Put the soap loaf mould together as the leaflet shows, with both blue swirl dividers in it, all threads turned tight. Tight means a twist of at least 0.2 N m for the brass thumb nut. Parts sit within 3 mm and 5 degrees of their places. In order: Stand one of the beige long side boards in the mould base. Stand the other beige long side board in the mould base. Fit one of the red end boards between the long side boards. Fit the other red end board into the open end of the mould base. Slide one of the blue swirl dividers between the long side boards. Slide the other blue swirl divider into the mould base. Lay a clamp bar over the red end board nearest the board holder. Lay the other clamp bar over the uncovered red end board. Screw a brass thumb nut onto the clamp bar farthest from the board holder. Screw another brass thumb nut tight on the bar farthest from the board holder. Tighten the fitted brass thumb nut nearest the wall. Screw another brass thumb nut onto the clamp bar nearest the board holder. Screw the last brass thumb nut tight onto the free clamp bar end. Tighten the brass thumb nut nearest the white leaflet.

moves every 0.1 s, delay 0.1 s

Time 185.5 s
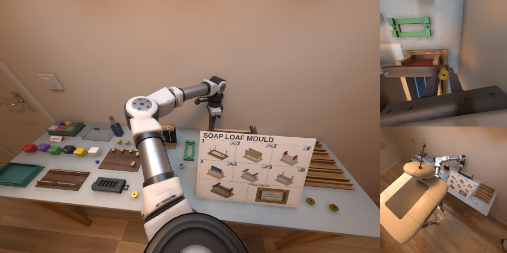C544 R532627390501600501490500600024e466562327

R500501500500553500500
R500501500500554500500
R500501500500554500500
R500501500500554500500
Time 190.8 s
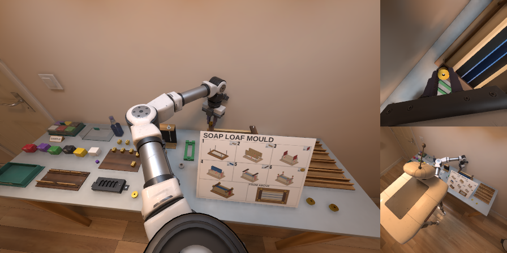C544 R532627390501600501578500437032e465570328

hold
R500500499500496500500
R500500500500478500500
R500500500500458500500
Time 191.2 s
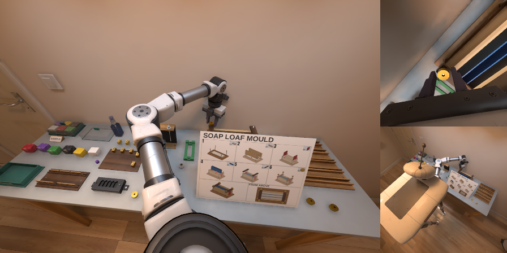C544 R532627390500600501581500442036e466570328

R500500500500448500500
R500500500500446500500
R500500500501445500500
R500500500501445500500
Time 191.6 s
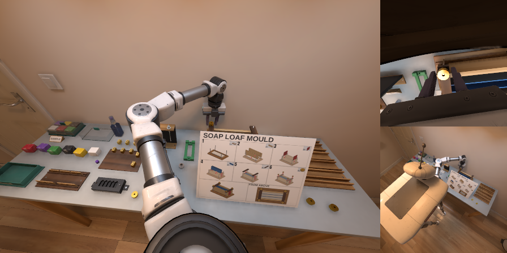C544 R532627390500600500599500511036e466568328

R500500500500446499500
R500500500500446499500
R500500500500446500500
R500500500500445500500
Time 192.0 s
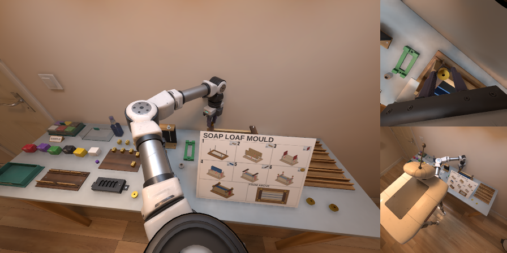C544 R532628390501600501562499578036e466566327

R500499500501445500500
R500500500501449500464
R500500500500468500500
R500500500500487500500
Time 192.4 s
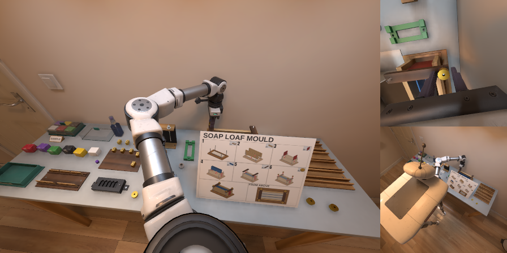C544 R532627390500600501500499600036e466563327

hold
hold
hold
R500500500500504500500
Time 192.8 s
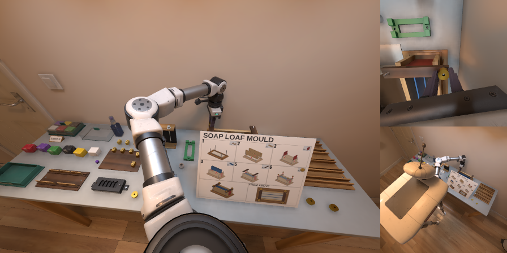C544 R532628390500600501488499599024e466563327

R500500500500522500500
R500500500500542500500
R500500500499553500500
R500500500499554500500
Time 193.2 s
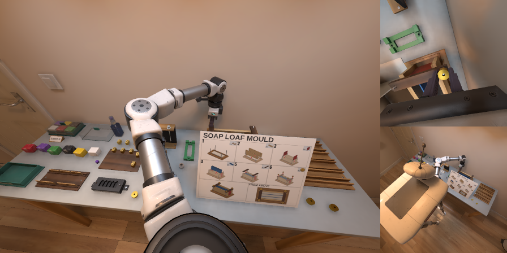C544 R532628390501600501528498596024e466564327

R500500500499554500500
R500500500499554500500
R500500500499555501500
R500500500499555501500
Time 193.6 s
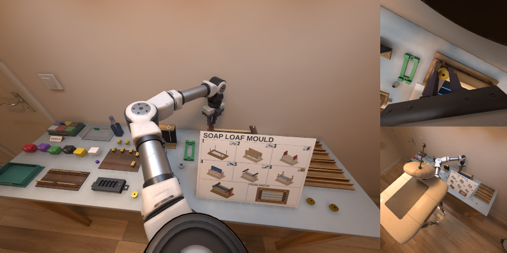C544 R532628390501600501587499548024e465567327

R500500500500555501500
R500500500500554501500
R500500500500554501500
R501500500500551501512
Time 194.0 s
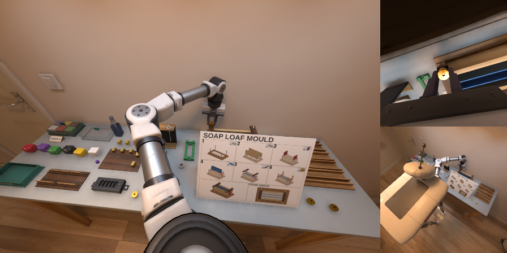C544 R532628390501600501596499472024e465569327

R501500500500533501500
R501500500500513501500
hold
hold
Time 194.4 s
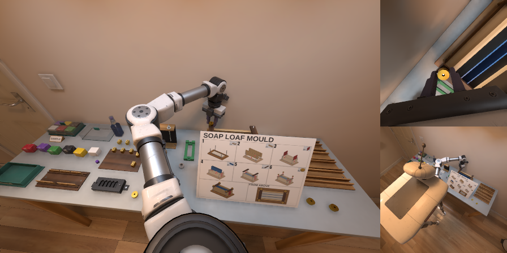C544 R532628390501600501578500437036e465570328

hold
R499500500500500500500
hold
hold
hold
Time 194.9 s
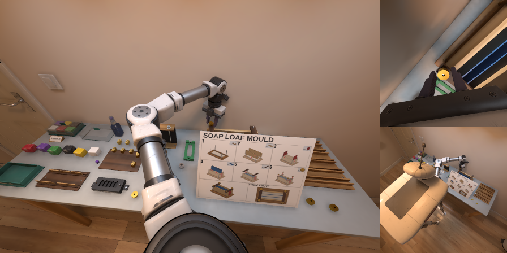C544 R532628390500600501578500438036e465570328

R500500500500478500500
R500500500500456500500
R500500500500446500500
R500500500500446500500
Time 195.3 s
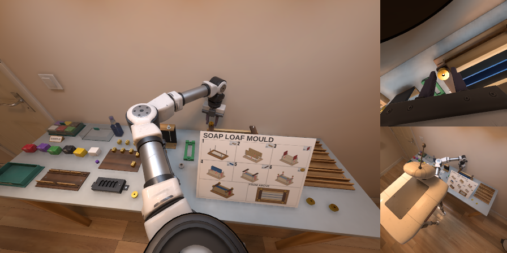C544 R532628390500600501596500473036e466569328

R500500500501446500500
R500500500501446500500
R500500500500445500500
R500500500500445499500
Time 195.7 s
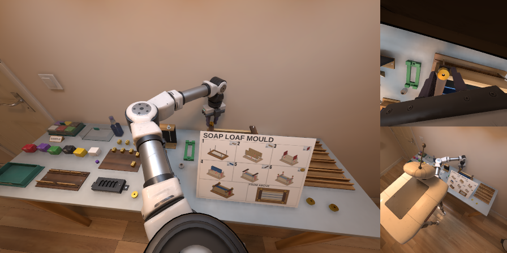C544 R532628390500600501588499548036e466567327

R500500500501446499500
R500500500501446500500
R500500500500445500500
R500500500500449500464
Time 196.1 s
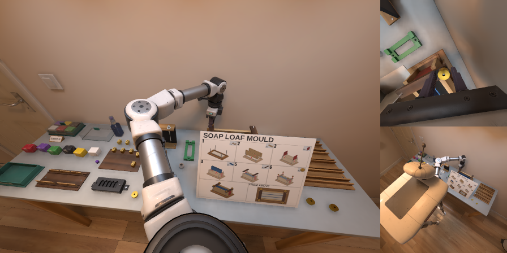C544 R532628390500600501528499596036e466565327

R500500500500467500500
hold
hold
R500500500500504500500
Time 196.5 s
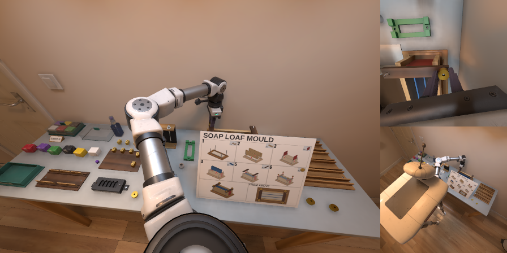C544 R532628390500600501489499599024e466563327

R500500500500521500500
R500500500500540500500
R500500500500550500500
R500500500499552500500
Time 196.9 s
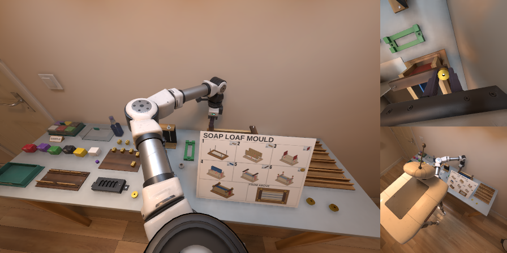C544 R532628390500600501526499596024e466564327

R500500500499552500500
R500500500499552500500
R500500500499552500500
R500500500499552501500
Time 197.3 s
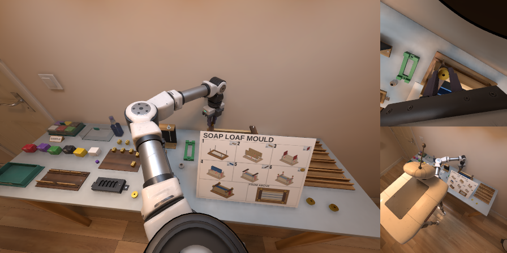C544 R532628390501600501585499553024e465567327

R500500500500552501500
R500500500500548501500
R500500500500531501500
hold
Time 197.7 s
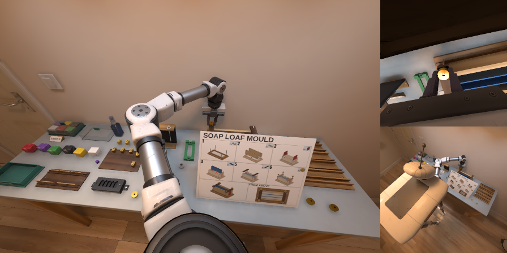C544 R532628390501600501599499486024e465569327

R501500500500502501500
hold
R501500500500500501512
hold
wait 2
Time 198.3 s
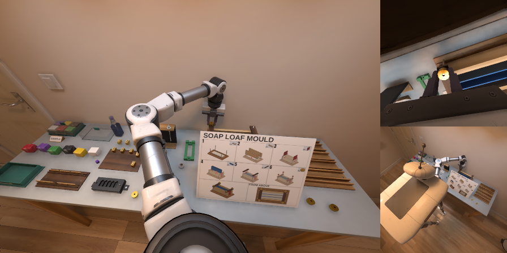C544 R532628390501600501598500481024e465569327

hold
R499500500500500500500
hold
hold
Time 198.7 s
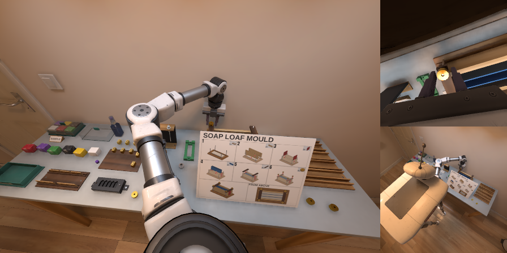C544 R532628390500600501598500481036e466569328

hold
R500488500500498500506
R500477500500496500500
R499479500500494500500
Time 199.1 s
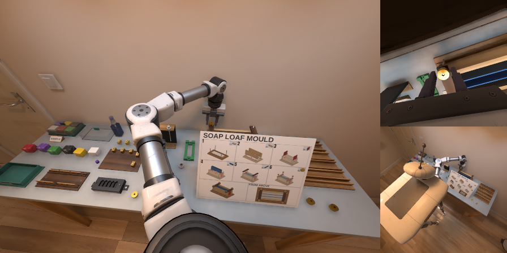C544 R532626390500600501598500482036e465568327

R496491498500492500500
R485502491500487500500
R471508482500482500500
R457508473500476500500
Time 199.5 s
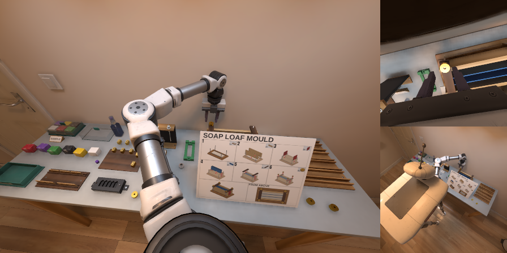C544 R529621388500600501600500494042e463565326

R449505468500471500500
R445502466499467500500
R445500465499465499500
R445500465499464499500
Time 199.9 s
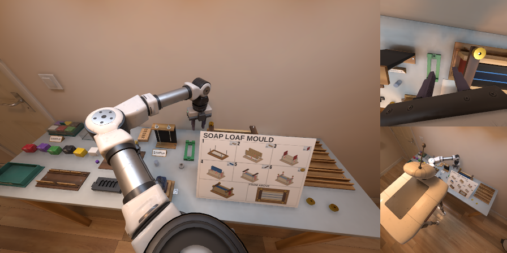C544 R512624378500600501596500528042e444564312

R445500465500464500500
R445499465500463500500
R444499465499462500500
R444500467499461500500
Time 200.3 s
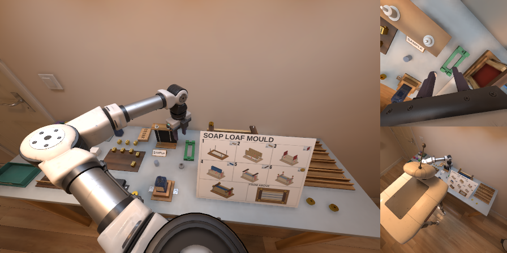C544 R489624363500600501569499572042e428561291

R443500470499461500500
R442500472499462500500
R440500474499462500500
R439500476499462500500
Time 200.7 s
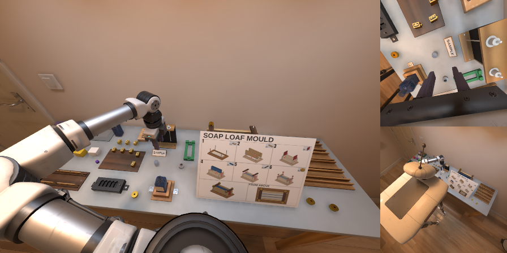C544 R463624348501600501513499599042e419558268

R438500479499463501500
R438500481500464501500
R438500482500465501500
R437500483500466500500
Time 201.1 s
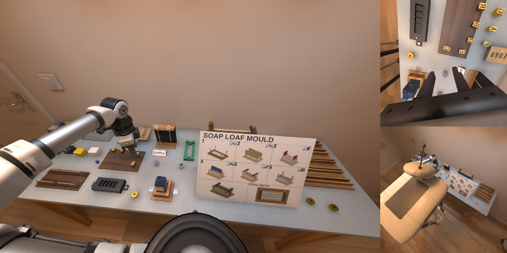C544 R437624339501600500460500592042e417556251

R438500483499467500500
R440501483499470501500
R444500484500473501500
R455500487500480501500
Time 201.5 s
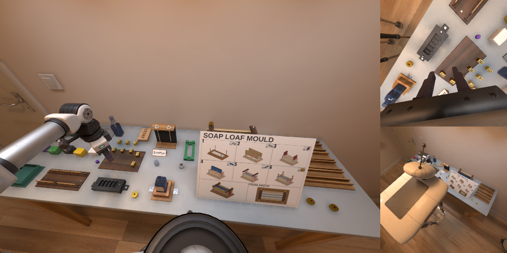C544 R411624331501600500422501563042e417556242

R469500491500486500500
R484500496500493501500
hold
hold
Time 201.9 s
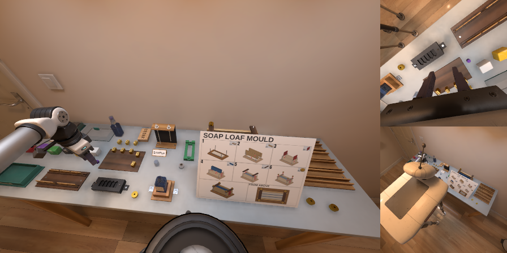C544 R397624327501600500410500544042e417557239

hold
hold
B499496500
B496490500
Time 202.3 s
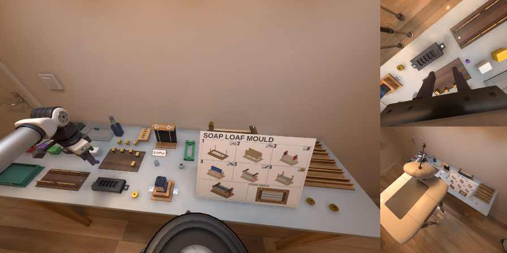C544 R397624327500600500410500544042e417557239

B493482500
B491475501
B489469501
B488465501
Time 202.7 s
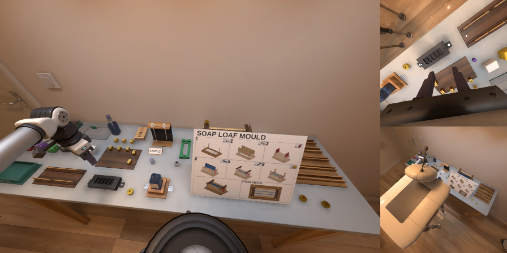C544 R397624327500600500410500544042e415557240

B486462500
B486459500
B485459500
B486460501
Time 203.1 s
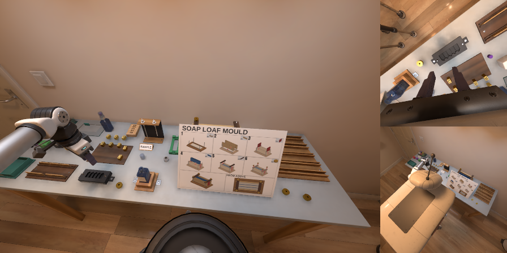C544 R397624327500600500410500544042e415557240

B486462501
B488465501
B489470500
B492477500
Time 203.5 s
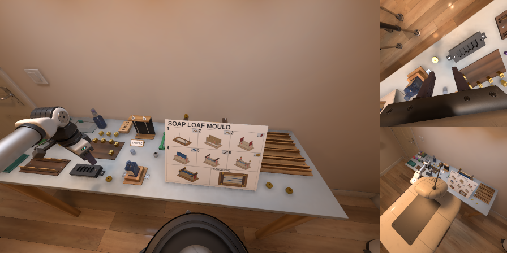C544 R397623327500600500410500544042e415557240

B494484500
B497491500
hold
hold
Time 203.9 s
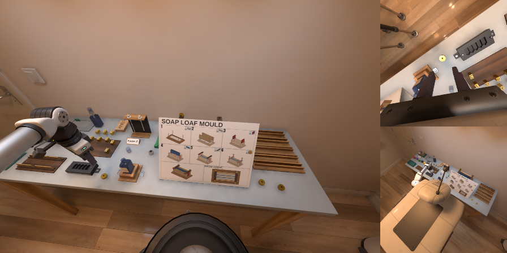C544 R397623327500600500410499544042e416557239

hold
hold
hold
R501510500
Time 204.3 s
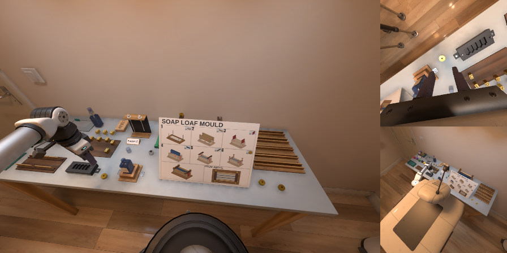C544 R397624327500600500410500544042e417557239

R501523500
R502537499
R503543499
R503539499
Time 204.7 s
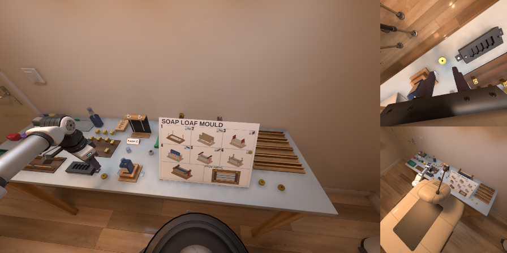C544 R397635327500600500410500544042e416561239

R502528500
R500514500
R500505500
hold
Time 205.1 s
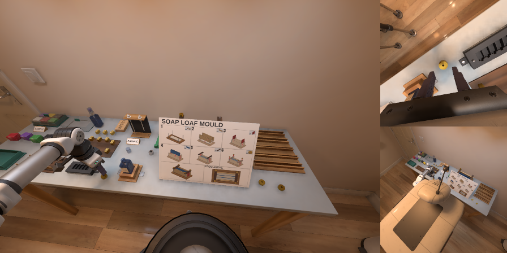C544 R398645327500600500410500544042e415567240

hold
R500507499
R500516498
R500521498
R500521499
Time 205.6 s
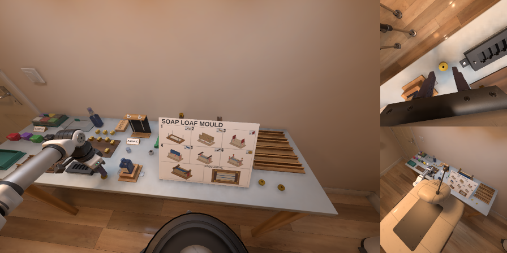C544 R398648327500600500410500544042e414568240

R500519499
R500516499
R500509500
hold
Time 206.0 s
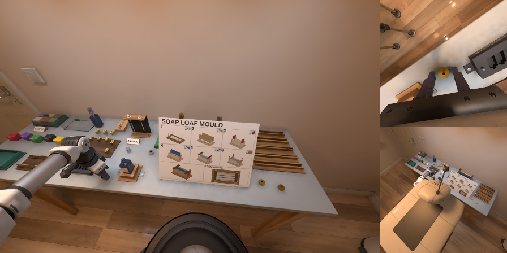C544 R398656326500600500410500544042e414572240

hold
R500500500499500500460
R500500500499500500460
R500500500500500500460
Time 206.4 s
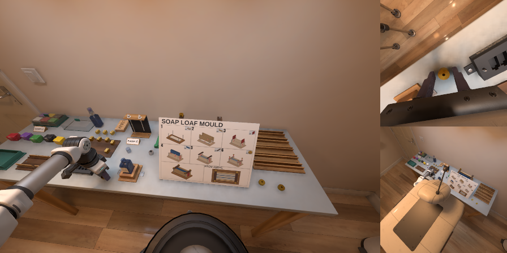C544 R398656326500600500410500544042e414573241

R500500500500500500465
hold
hold
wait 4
R500487500
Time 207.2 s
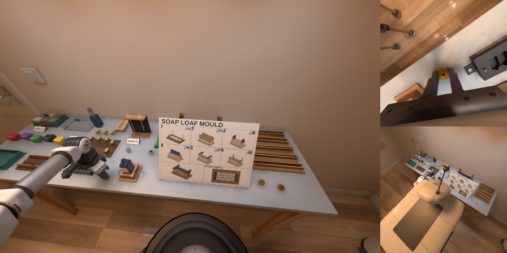C544 R398656326500600500410500544025e414573241

R501474501500499500500
R506465506501492500500
R513463514500483500500
R522464526500476500500
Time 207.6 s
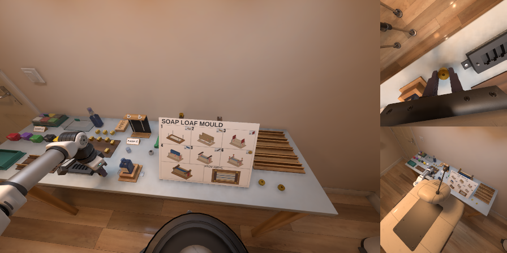C544 R399648327500600500408500540025e414568241

R531466536500471500500
R536467541500468500500
R537468541500466500500
R537468540500464500500
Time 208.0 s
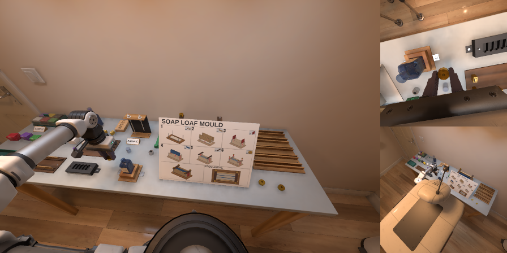C544 R411633341500600500400500501025e416559252

R537469539500464500500
R536472535500466501500e510489532
R537476530501468501500e508497528
R542479526501467500500e508499526
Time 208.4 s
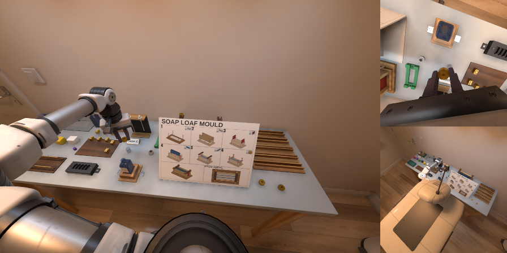C544 R426620356500600500412500453025e420552267

R549480524500465500500e510499528
R554482523500464500500e512499531
R556485523500465500500e514500532
R558489521500466500500e517497532
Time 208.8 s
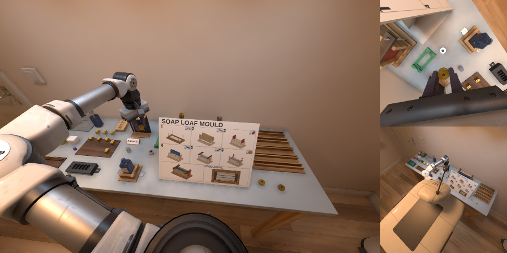C544 R446612367500600500445500417025e425551279

R560494518500467500500e517501533
R561499516501469500500e517505532
R560505513501473500500e519504531
R552512510500484500500
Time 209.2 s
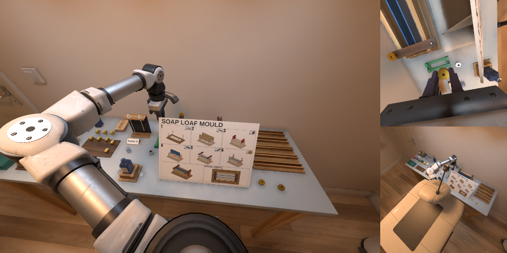C544 R470609375500600501488501401025e432552293

R541518506500494500500
R524523503
R510523502
R502515500
